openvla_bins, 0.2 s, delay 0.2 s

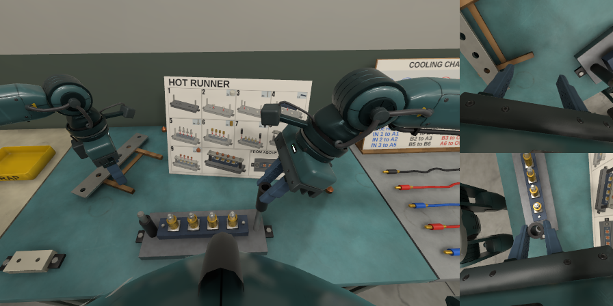R 68 68 363, -46 64 61, -5 -71 70, 25. L -291 42 497, 1 70 71, 59 57 -57, 74. Base. Camera 507, 0 -70 -71

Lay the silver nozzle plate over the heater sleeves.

128 128 128 128 128 128 1 109 119 152 129 109 108 171 128 128 128
